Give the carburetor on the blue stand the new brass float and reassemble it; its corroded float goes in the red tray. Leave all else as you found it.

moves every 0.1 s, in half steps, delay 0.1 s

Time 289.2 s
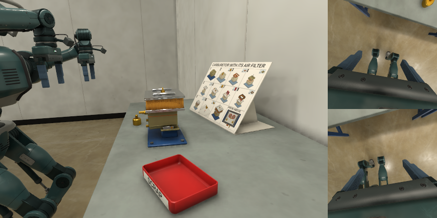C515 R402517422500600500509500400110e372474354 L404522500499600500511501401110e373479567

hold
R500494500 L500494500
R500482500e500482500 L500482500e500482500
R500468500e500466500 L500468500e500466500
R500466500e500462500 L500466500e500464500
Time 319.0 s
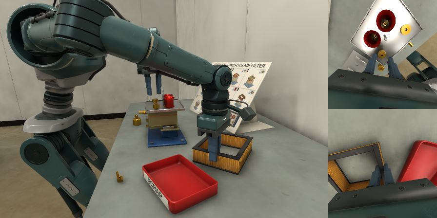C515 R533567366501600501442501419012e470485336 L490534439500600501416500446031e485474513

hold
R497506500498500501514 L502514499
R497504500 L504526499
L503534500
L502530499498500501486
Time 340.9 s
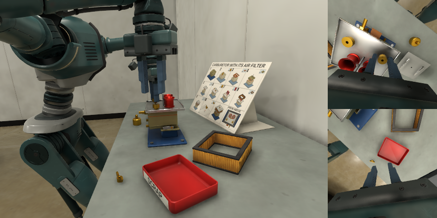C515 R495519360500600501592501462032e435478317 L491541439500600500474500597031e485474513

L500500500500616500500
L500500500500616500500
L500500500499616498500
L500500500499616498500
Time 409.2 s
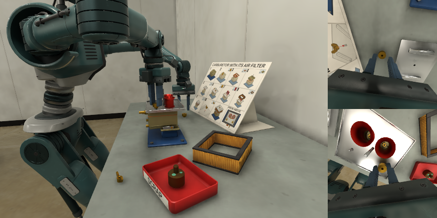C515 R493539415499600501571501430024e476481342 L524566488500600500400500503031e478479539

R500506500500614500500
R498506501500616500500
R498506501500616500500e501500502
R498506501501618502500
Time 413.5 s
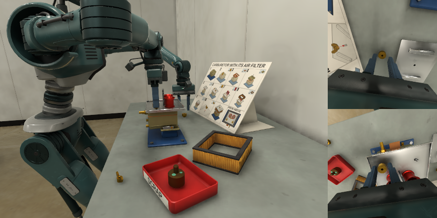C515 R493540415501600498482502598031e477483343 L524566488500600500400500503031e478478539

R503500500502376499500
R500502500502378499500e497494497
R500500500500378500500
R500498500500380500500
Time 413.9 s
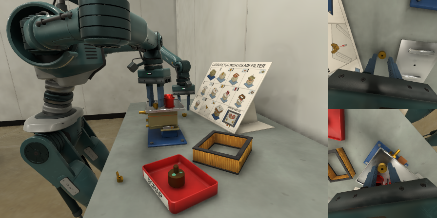C515 R493540415502600499412502548031e476482343 L524566488500600500400500503031e478478539

R501498502501378502500
R498500501501378502500
R500502500500376500500e500494500
R500500500502378499500
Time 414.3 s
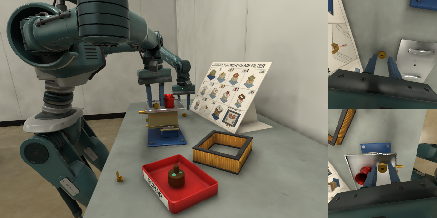C515 R493540415501600501407501463031e476482342 L524566488500600500400500503031e478478539

R500500500500378500500
R500500500500378500500
R500500500500380500500
R500500500501378502500e502494499
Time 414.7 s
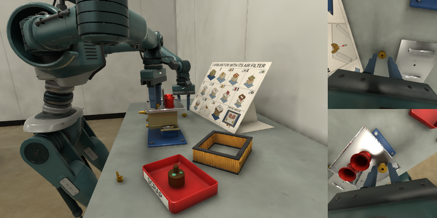C515 R493540416500600501480501402031e476481342 L524566488500600500400500503031e478478539

R500500500501378502500
R500500500500378500500
R498500501502376499500
R499500498500392500486
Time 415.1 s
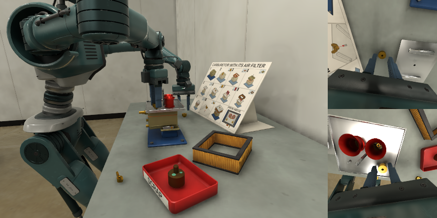C515 R493540416499600501563501422031e476481342 L524566488500600500400500503031e478478539

R499500498500476500500e502496499
R500502500500564500500
R500502503500612500500
R500500503500622500500
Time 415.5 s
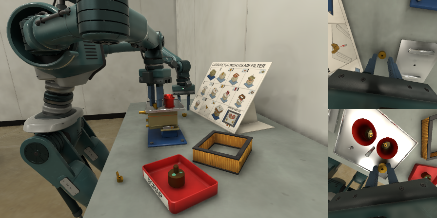C515 R493540415499600501571501429024e476480342 L524566488500600500400500503031e478478539

R500500503500624500500e500498500
R500500503500624500490
R501500502500624500500
R501500502500622500500
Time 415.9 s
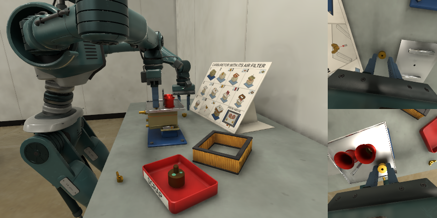C515 R493540415500600501490501400023e476481342 L524566488500600500400500503031e478478539

R501500502500624500500e501498502
R501500502500624500500
R501500502500622500500
R501500502500622500500
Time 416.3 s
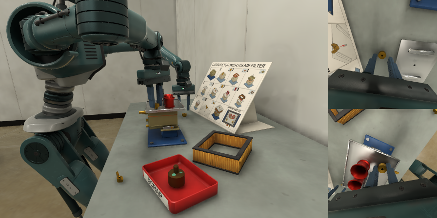C515 R493540415501600501412502453023e476481342 L524566488500600500400500503031e478478539

R501500502500624500500e503502503
R501500502500622500500
R501500502500622500500
R501500502498624501500e505498506
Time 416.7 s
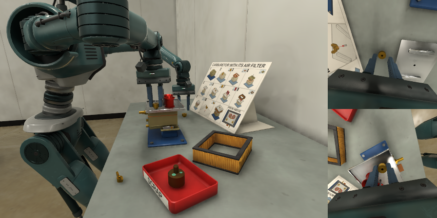C515 R493540415502600500404501528023e476482342 L524566488500600500400500503031e478479539

R500500500498624501500
R500500500500622500500
R500500500499622498500
R500500500497622500500
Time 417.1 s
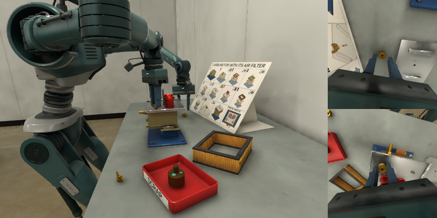C515 R493540415500600499461501592023e476482343 L524566488500600500400500503031e478478539

R500500500498624501500e503496503
R500500500498622501500
R500500500497622500500
R500500500497620500500
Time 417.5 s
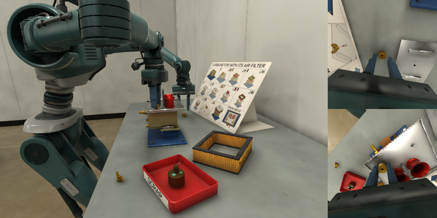C515 R493540415499600499556501583023e476483343 L524566488500600500400500503031e478479539

R498500501498622501500
R498500501498614501500
R498500501498572501500
R498500501501528502500
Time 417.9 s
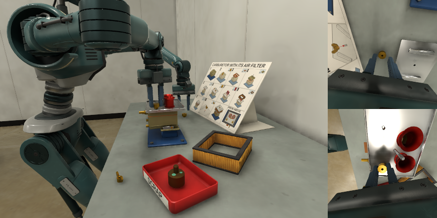C515 R493540415499600499597501523023e476484343 L524566488500600500400500503031e478479539

hold
hold
R500500500501452502510e502492506
R500500500501402502508
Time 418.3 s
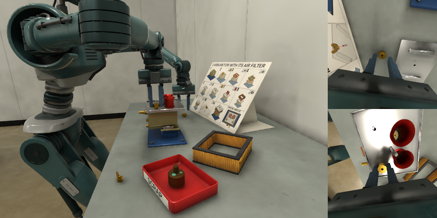C515 R493540415499600500599501511023e476484342 L524566488500600500400500503031e478479539

R500500500500380500500
R500500500500376500500
R500500500500378500500e503492503
R500500500500378500500
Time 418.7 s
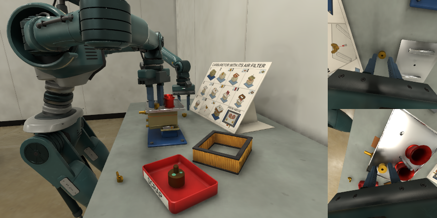C515 R493541415499600499564501577031e477483343 L524566488500600500400500503031e478479539

R500500500500378500500
R502500499501378502500
R502500499501378502500
R500500500502378499500e497492497
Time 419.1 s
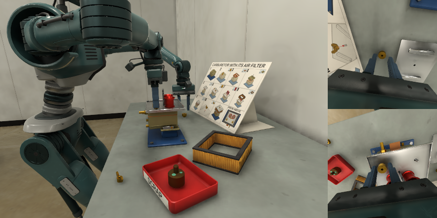C515 R493540415500600498481502598031e477482343 L524566488500600500400500503031e478479539

R500500500502380499500
R501500502500378500500
R501500502500376500500
R500500500500376500500
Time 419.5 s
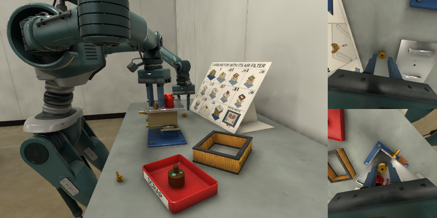C515 R493541415501600499413502549031e476482343 L524566488500600500400500503031e478479539

R500500500501378502500e496494493
R500500500501378502500
R500500500500378500500
R500500500500376500500
